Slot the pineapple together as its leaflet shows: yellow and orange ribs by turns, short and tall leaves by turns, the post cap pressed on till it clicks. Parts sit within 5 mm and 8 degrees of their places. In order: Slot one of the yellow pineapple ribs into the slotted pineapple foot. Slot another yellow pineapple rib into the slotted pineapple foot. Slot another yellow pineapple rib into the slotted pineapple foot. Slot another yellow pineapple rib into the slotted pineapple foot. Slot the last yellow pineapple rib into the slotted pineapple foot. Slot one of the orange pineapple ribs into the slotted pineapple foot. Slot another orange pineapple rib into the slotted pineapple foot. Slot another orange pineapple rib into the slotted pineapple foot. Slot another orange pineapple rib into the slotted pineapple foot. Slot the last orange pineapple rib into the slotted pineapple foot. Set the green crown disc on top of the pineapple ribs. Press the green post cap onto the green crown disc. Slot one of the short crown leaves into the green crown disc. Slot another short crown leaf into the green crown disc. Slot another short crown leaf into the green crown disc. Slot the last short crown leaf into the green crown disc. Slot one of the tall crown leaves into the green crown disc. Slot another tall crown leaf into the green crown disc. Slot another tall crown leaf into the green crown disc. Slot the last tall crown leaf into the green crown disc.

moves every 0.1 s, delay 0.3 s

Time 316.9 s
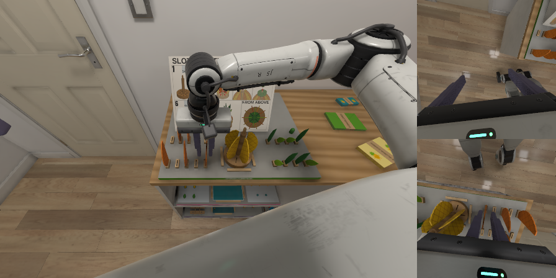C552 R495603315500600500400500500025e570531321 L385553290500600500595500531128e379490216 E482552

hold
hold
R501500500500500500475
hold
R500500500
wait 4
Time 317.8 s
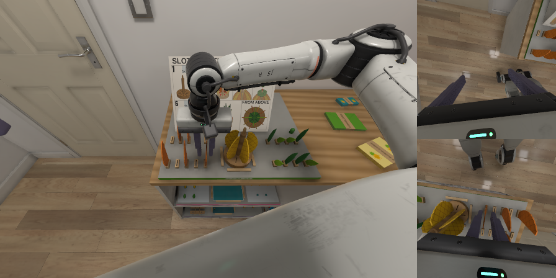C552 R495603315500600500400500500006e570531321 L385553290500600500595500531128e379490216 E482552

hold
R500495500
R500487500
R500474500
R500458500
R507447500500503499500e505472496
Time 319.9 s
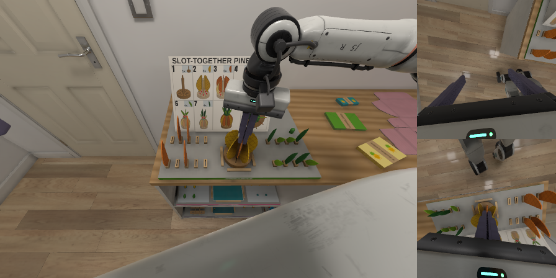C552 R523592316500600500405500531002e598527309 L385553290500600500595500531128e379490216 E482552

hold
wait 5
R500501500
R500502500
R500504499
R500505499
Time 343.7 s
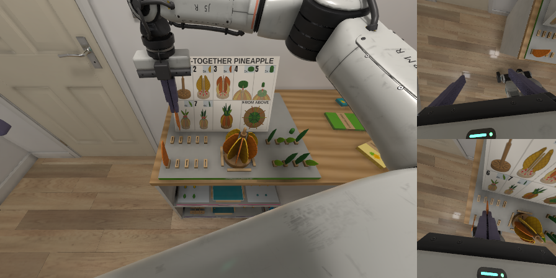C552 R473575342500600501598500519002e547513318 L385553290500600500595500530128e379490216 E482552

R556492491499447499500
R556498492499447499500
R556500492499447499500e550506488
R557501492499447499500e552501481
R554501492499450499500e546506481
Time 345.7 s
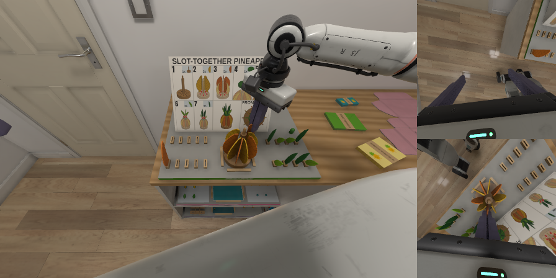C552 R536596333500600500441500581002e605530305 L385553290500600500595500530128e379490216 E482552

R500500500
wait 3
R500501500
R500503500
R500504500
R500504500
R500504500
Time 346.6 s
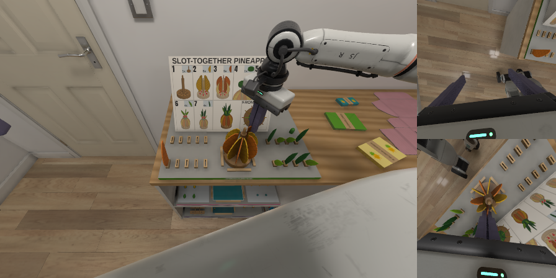C552 R535597333500600500441500581002e605530305 L385553290500600500595500531128e379490216 E482552

R500504500
R500504500
R500505500
R500505500
R500504500
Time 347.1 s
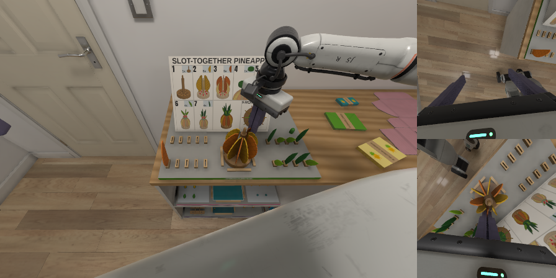C552 R535599333500600500441500581002e605531305 L385553290500600500595500531128e379490216 E482552

R500503500
hold
hold
R500500500500500500510
hold
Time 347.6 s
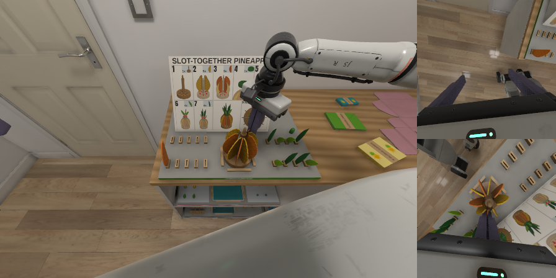C552 R535601333500600500441500581002e605531305 L385553290500600500595500531128e379490216 E482552

hold
hold
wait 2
R500499500
R500492500
R500482500500500500513
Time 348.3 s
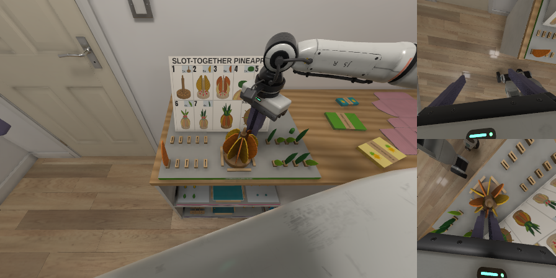C552 R535601333500600500441500581012e605531305 L385553290500600500595500531128e379490216 E482552

R500467500
R498457500500499500500
R487461497500495500500
R475472494499491499500
R460486491499486499500
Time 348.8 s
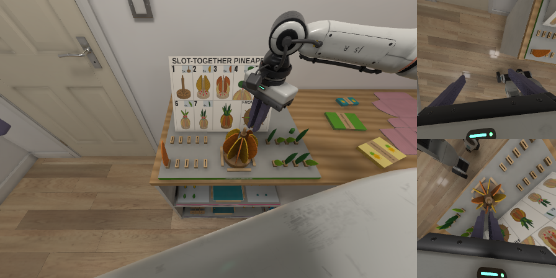C552 R535588333500600501441499580012e605527305 L385553290500600500595500531128e379490216 E482552

R448496488500482500500e460491522
R444500486500480500500e455492521
R443500485500480500500e450495519
R442501486500480501500e448496515
R442500486500480501500
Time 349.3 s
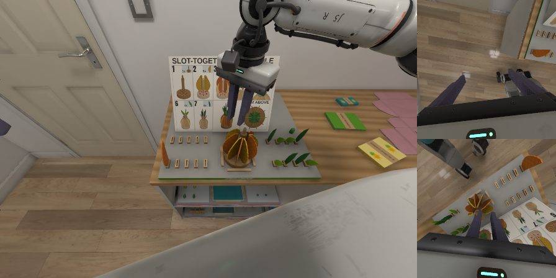C552 R512580327501600500420501560025e585521315 L385553290500600500595500531128e379490216 E482552

R443500486500480501500
R443501486500480501500
R443502486501480501500
R446505487501481501500
R456517490500485501500
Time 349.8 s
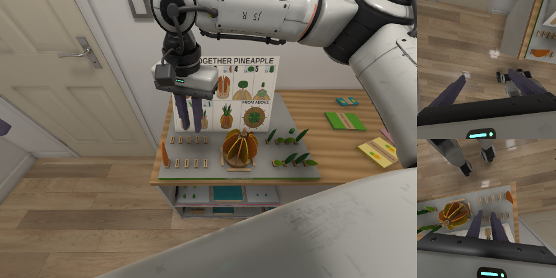C552 R480580319501600499403501525025e554520321 L385553290500600500595500531128e379490216 E482552

R469530494500489501500
R484540497500494501500
R496544500
R500535501
R501522501
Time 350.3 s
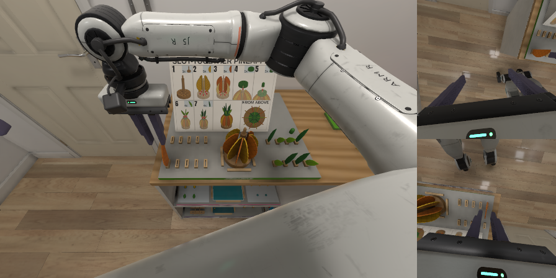C552 R459592314501600499400501500025e533527318 L385553290500600500595500531128e379490216 E482552

R500510500
R500503500
hold
hold
hold
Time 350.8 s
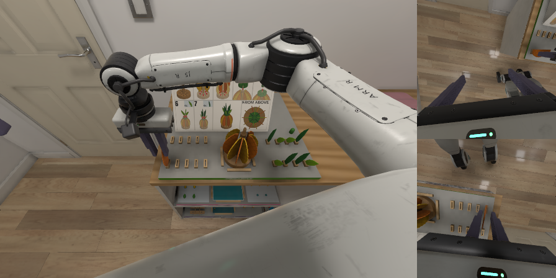C552 R459603314500600500400500500025e534532318 L385553290500600500595500531128e379490216 E482552

hold
hold
R500500500500500500475
hold
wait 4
R500495500
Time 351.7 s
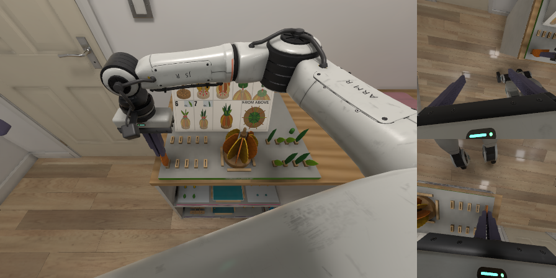C552 R459603314500600500400500500002e534532318 L385553290500600500595500531128e379490216 E482552

R500487500
R501473501
R501458501
R505447502500506500500
R513443504500517500500
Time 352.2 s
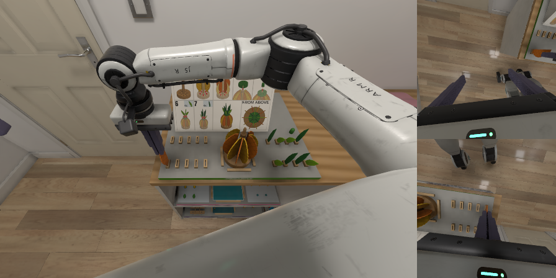C552 R459597315500600500400500500002e534529318 L385553290500600500595500531128e379490216 E482552

R524447508500529500500e521468499
R534457512500542499500
R539471514499549499500
R540486514499551500500
R541496514500552500500
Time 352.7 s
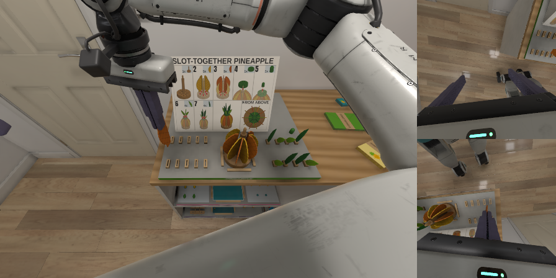C552 R469569318500600501410500543002e544513318 L385553290500600500595500531128e379490216 E482552

R541499515500553499500
R541500515499553499500
R541500515500553500500e539495493
R542500515500552499500e538494491
R541500514500552499500
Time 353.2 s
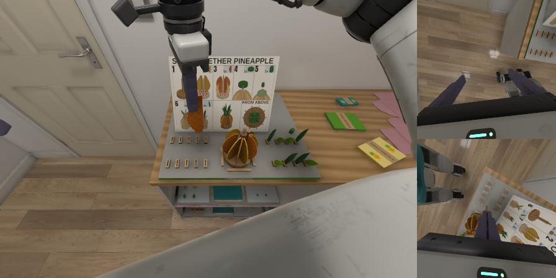C552 R492565326500600500488500599002e566510318 L385553290500600500595500531128e379490216 E482552

R540500514500552500500
R540500515500552500500
R535500512500545499500
R526500509500534499500
R516506506500521499500
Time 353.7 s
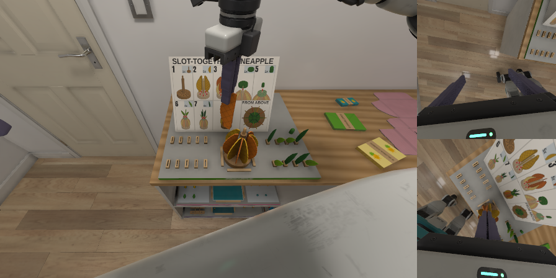C552 R515565334499600500578500562002e586510312 L385553290500600500595500531128e378490216 E482552

R507516503500509500500
R502529501500502500500e504508500
R500541500
R500548500
R500550500
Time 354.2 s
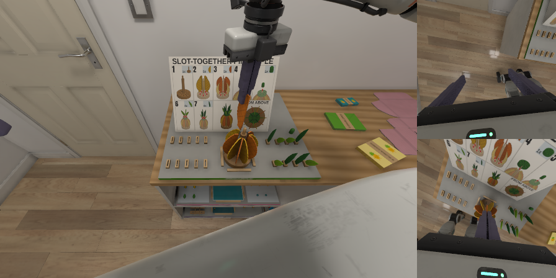C552 R523572337500600500595500531002e592512310 L385553290500600500595500531128e379490216 E482552

R500542500
R500528500
R500515500
hold
hold
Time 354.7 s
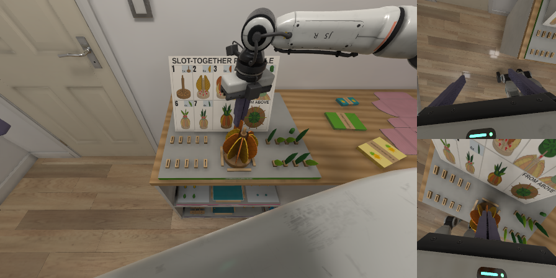C552 R523595337500600500595500531002e593522311 L385553290500600500595500530128e379490216 E482552

hold
R500500500
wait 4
R499502499
R499504499
R500505500
R500504500
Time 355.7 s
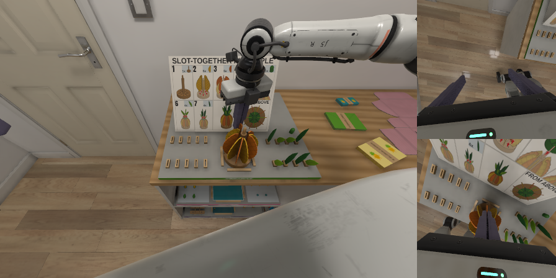C552 R523597337500600500595500531002e593522312 L385553290500600500595500531128e379490216 E482552

R500504500
R500505500
R500505500
R500505500
R500504500
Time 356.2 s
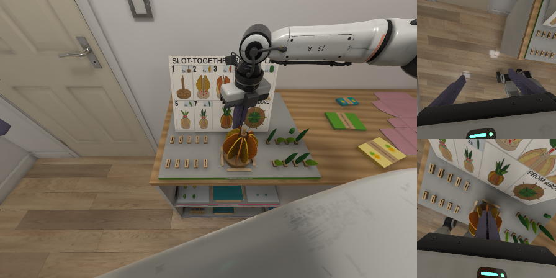C552 R523599337500600500595500531002e593523312 L385553290500600500595500531128e379490216 E482552

R500503500
hold
hold
R500501500500500500510
hold
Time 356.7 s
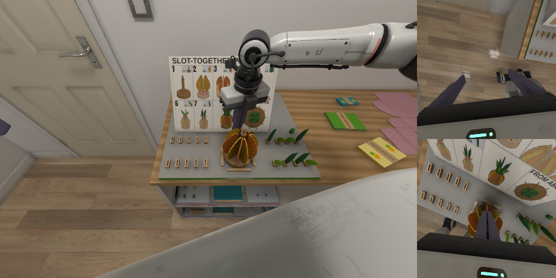C552 R523601337500600500595500531002e593524312 L385553290500600500595500531128e379490216 E482552

hold
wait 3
R500498500
R500491500e500493499
R500481500500500500518
R500467500
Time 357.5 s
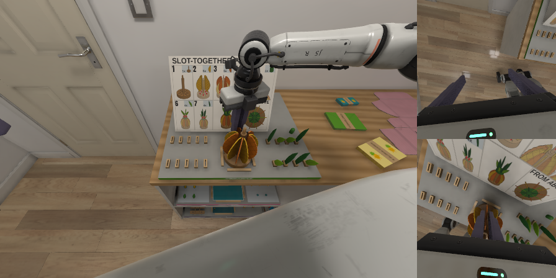C552 R523601337500600500595500531012e593524312 L385553290500600500595500531128e379490216 E482552

R501453502500502500500
R508445509500508500500
R517443517500515500500
R528443528499524500500e504479491
R536446537499532499500
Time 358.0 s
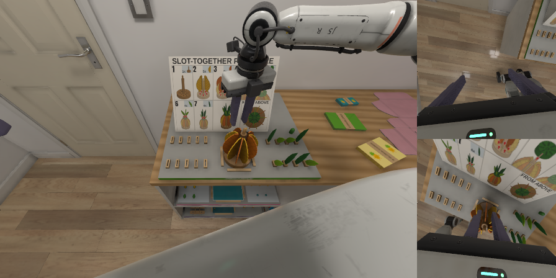C552 R524584338500600500596500529030e594516310 L385553290500600500595500531128e379490216 E482552

R539458541500535499500
R540473541500536499500
R540487541500536499500
R537497538501533499500
R527501528501524499500
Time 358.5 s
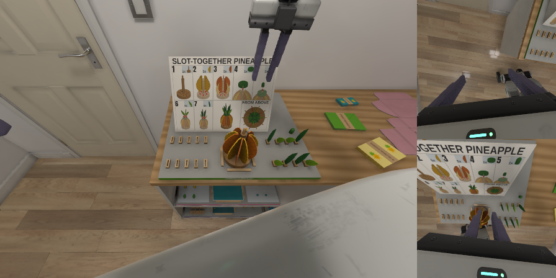C552 R541556356499600499597501475030e594508307 L385553290500600500595500531128e379490216 E482552

R517502518501515499500
R508502509501507498500
R502501503
hold
hold
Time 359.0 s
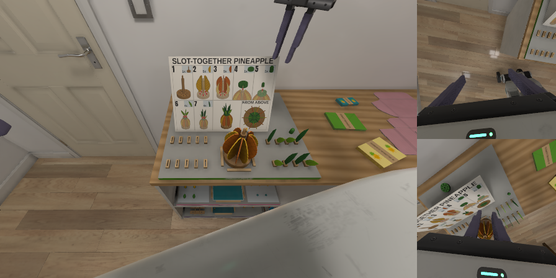C552 R556554371499600499575500434030e592508308 L385553290500600500595500531128e379490216 E482552

hold
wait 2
B500500499
B500500494
B499500487
B498500479
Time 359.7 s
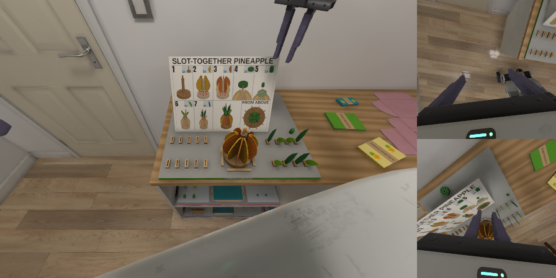C552 R557554371500600500575500434030e592508308 L385553290500600500595500531128e379490216 E482552

R501500500500501500500 B498500472
B498500466
R501501500 L500500501 B497500460
B496500454
B496500448
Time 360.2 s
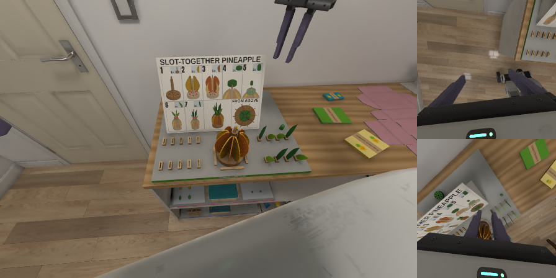C552 R557554371500600500574500433030e592508308 L385553290500600500595500530128e379490216 E482552

L501500500 B496500443
R501500500 L501500501 B496501438
B495501434
B495500430
B495500427
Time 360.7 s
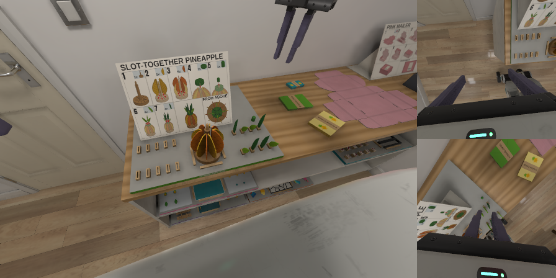C552 R557554371500600500574500433030e592508308 L385553291500600500595500530128e379490216 E482552

B495500424
B494500422
L500500500 B494501420
B494501419
B494500418
